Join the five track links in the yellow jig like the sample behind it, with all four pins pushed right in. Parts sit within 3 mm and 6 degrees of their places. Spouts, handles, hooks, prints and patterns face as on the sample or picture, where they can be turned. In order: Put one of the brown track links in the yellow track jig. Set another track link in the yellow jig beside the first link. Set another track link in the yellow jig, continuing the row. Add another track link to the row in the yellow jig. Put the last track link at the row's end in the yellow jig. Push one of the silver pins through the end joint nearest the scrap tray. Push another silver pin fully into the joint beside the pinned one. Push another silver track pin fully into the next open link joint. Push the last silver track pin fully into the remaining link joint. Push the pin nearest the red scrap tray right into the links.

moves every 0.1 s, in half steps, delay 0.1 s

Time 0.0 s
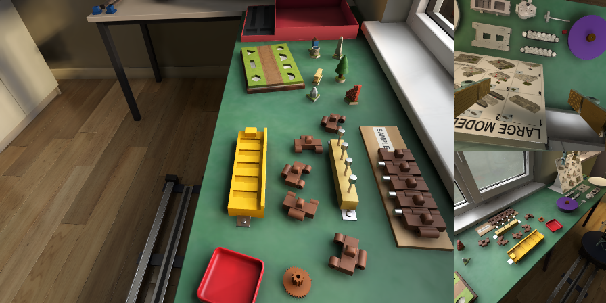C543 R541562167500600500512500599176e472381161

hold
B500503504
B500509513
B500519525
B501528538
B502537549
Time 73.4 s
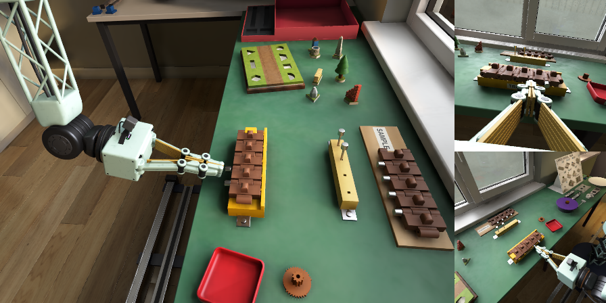C543 R483622364595528488488501401000e405481388

R520502497
R526504498
R529504495
R529506495
R532508495
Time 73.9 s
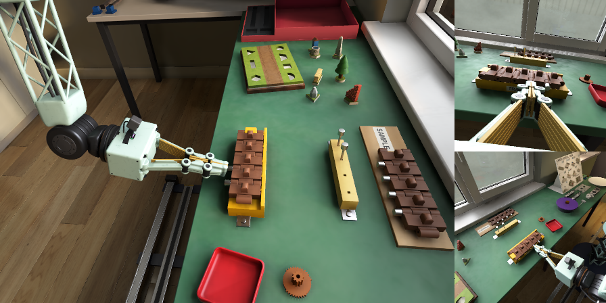C543 R485622364595528489488501401000e407481388

R532508495
R530508497
R528506496
R516506498
R502504499500500503500
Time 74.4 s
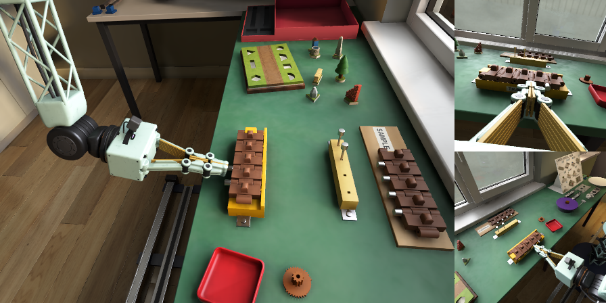C543 R485622364596527489488501401000e407482388

R489506499
R480506500
R477506503
R484504502
hold
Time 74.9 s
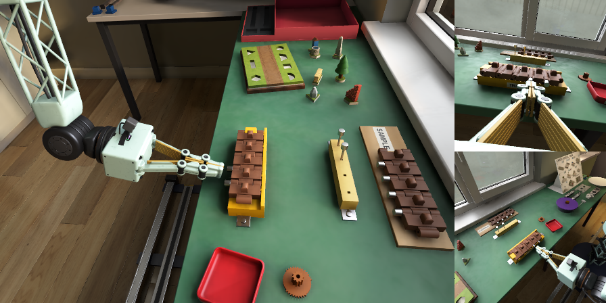C543 R482623364595528489488500401000e403482388

R498500501
hold
hold
hold
R500488500500500503524
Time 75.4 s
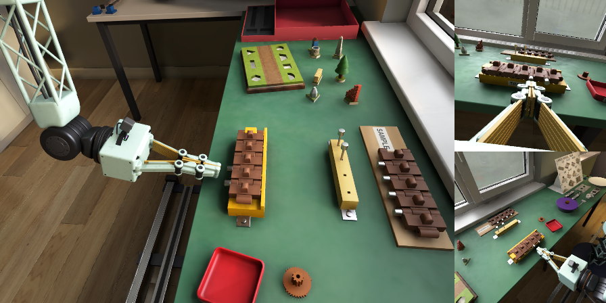C543 R481623364595529489488500401000e402482388

R500472500501500507500
R502450499501500514500
R508436501500502523500
R526440500498506530500
R544456501493508536500
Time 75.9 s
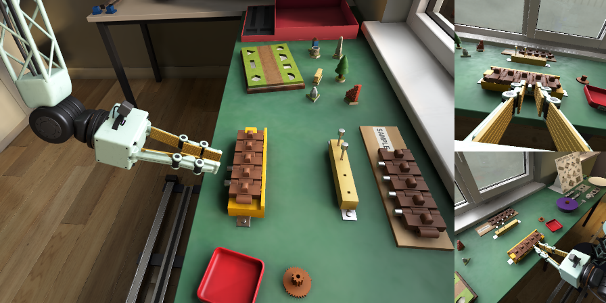C543 R482614364592538489488500401024e405464383

R557470501491512540500
R561482501491514540500
R564490504489514539500
R565494502489514539500
R565494502494512538500
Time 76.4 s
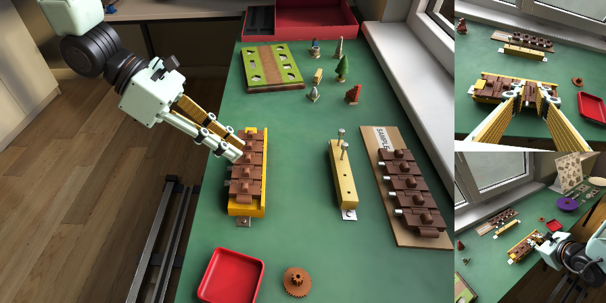C543 R496606365572565475480485403024e429435366

R562494502498512537500
R562494502501512534500
R564496501504510535500
R567496501507508535500
R567494501511506534500
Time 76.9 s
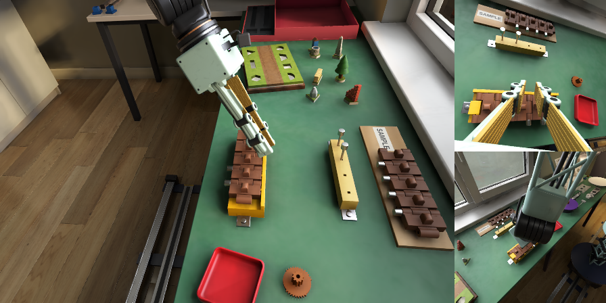C543 R513605365543584466475475406024e453427350

R565496502517504535500
R564496501520504535500
R564496501521502534500
R564496501523498533500
R564498501525498532500
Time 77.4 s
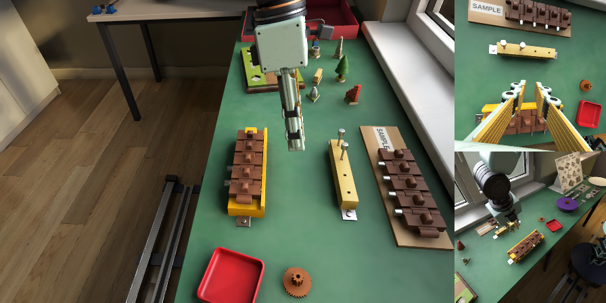C543 R531603366512597477478480405024e476426333

R564498501527496535500
R567500501527494538500
R566504500525494536500
R556514500521496530500
R542522498513498520500
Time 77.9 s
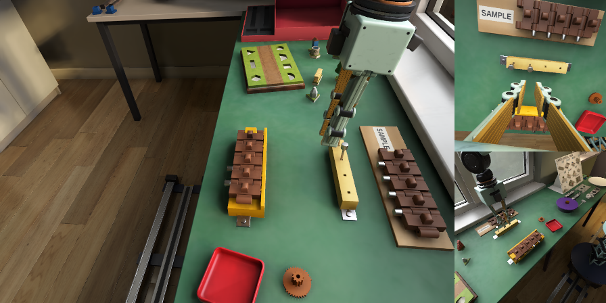C543 R550602367482598498486495401024e499436317

R526530498
R512528496
R502518496502500499500
R500510497
hold
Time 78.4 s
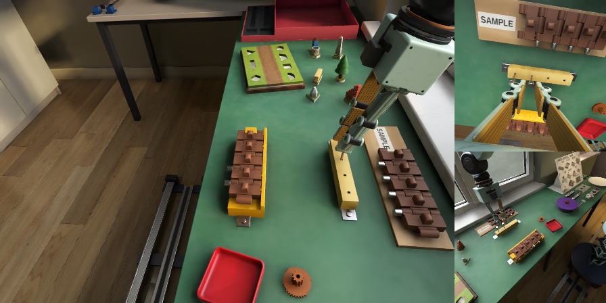C543 R558607366472596503487500401024e509447314

hold
R498500501
hold
hold
R500500500500500500476
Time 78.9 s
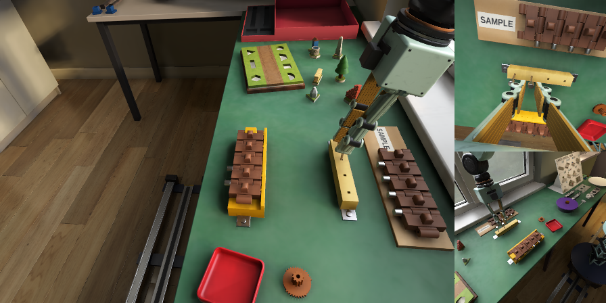C543 R557608366473596504487500401024e508447314

hold
hold
hold
hold
hold
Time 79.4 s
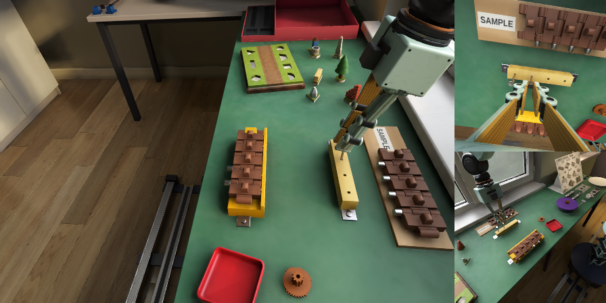C543 R558608366473596504487500401013e508447314

hold
R500490500
R500476500
R499458498
R497446500
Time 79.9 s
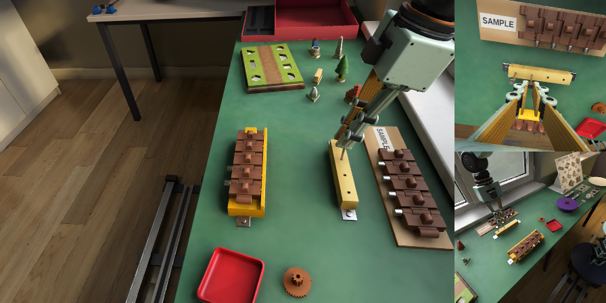C543 R557605366473596504487500401012e508446313

R484450502495500494500
R465468504492502486500
R441490505483504475500
R422502507476504466500
R415508511472504461500
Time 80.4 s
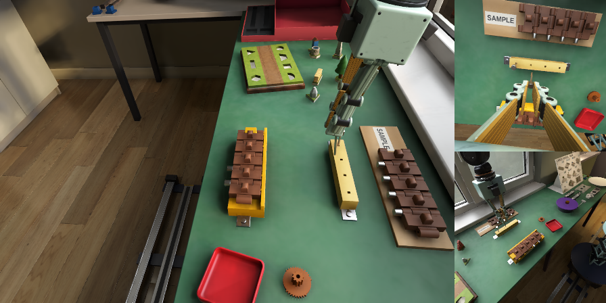C543 R548596367486599498484495401012e497431315

R419510510472502464500
R423512509474502467500
R423514509475500468500
R422512510477498464500
R420512511479498463500
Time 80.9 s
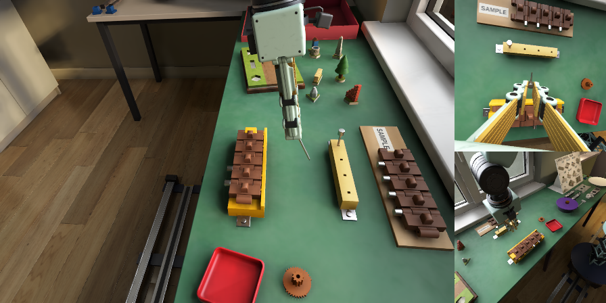C543 R526599369518596476478480404012e472422334

R417512511483494462500
R419512510486492463500
R418512508491490462500
R419514510496488462500
R419514510499488463500
